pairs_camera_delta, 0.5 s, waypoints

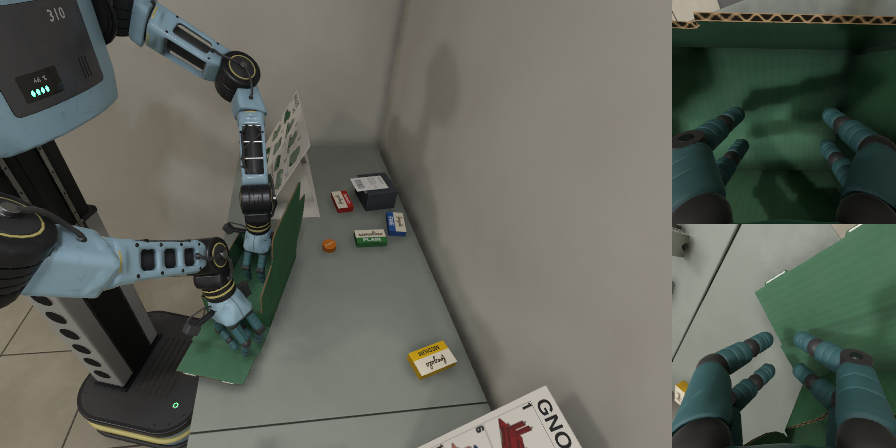R -190 248 712, 22 86 46, -78 -13 61, 18, tips 18 -18 131, 19 17 130, -19 17 130, -19 -17 131. L -201 109 912, -9 75 66, 17 -64 75, 73, tips 19 44 131, 19 -45 131, -19 -45 131, -19 46 131. Base. Camera 1524, 8 -75 -66

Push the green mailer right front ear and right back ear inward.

R: position x=-32 y=-25 z=+71 rotation rx=+0.7 ry=-9.1 rz=-9.4 grip=+2 thumb thumb_x=+0 thumb_y=-1 thumb_z=+1 index index_x=+0 index_y=+2 index_z=+0 middle middle_x=+0 middle_y=+1 middle_z=+1 ring ring_x=+0 ring_y=-1 ring_z=+1 | L: position x=-2 y=+12 z=+16 rotation rx=-0.2 ry=+0.5 rz=+0.2 grip=-29 thumb thumb_x=+0 thumb_y=-14 thumb_z=-1 index index_x=+0 index_y=+20 index_z=-1 middle middle_x=+0 middle_y=+20 middle_z=-1 ring ring_x=+0 ring_y=-20 ring_z=-1 | base forward=+0 left=+0 turn_left=+0.0
